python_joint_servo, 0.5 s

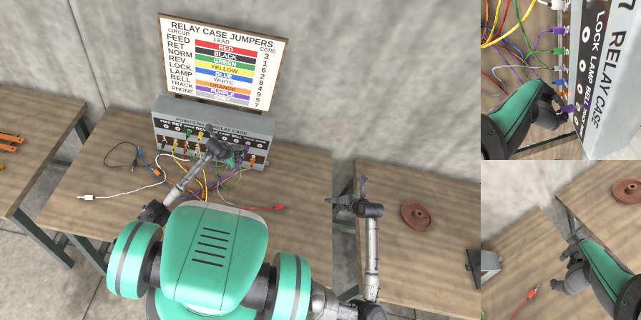R joints -2 59 22 111 69 -79 79, 470 -390 1019, 24 70 -68, 59 -66 -47, 28, tips 15 17 125, 15 76 125, 6 43 74, -9 40 66, -21 39 60. L joints 46 9 -31 95 32 -86 164, 611 -9 1039, 65 -72 -25, 3 -31 95, 6, tips 15 -33 124, 16 -62 125, 7 -45 63, -10 -43 56, -22 -42 51. Torso joints 297. Base. Camera -199 -31 2055, 60 2 -80, 18 -98 11
right.servo_j([-0.030, 1.022, 0.388, 1.938, 1.207, -1.385, 1.372])
right.gripper.move(0.028)
right.move_thumb(0.015, 0.017, 0.125)
right.move_index(0.015, 0.076, 0.125)
right.move_middle(0.006, 0.043, 0.074)
right.move_ring(-0.009, 0.040, 0.066)
right.move_little(-0.021, 0.039, 0.060)
left.servo_j([0.801, 0.163, -0.533, 1.653, 0.556, -1.494, 2.866])
left.gripper.move(0.006)
left.move_thumb(0.015, -0.033, 0.124)
left.move_index(0.016, -0.062, 0.125)
left.move_middle(0.007, -0.045, 0.063)
left.move_ring(-0.010, -0.043, 0.056)
left.move_little(-0.022, -0.042, 0.051)
torso.move(0.297)
base.move(0.000, 0.000, 0.000)

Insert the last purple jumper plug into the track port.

right.servo_j([-0.030, 1.021, 0.387, 1.937, 1.207, -1.384, 1.371])
right.move_thumb(0.015, 0.017, 0.124)
right.move_middle(0.007, 0.043, 0.074)
right.move_ring(-0.010, 0.040, 0.066)
right.move_little(-0.021, 0.039, 0.059)
left.servo_j([0.807, 0.170, -0.541, 1.709, 0.562, -1.538, 2.903])
left.gripper.move(0.011)
left.move_thumb(0.015, -0.029, 0.125)
left.move_index(0.015, -0.065, 0.126)
left.move_middle(0.007, -0.044, 0.070)
left.move_ring(-0.010, -0.041, 0.062)
left.move_little(-0.021, -0.040, 0.056)
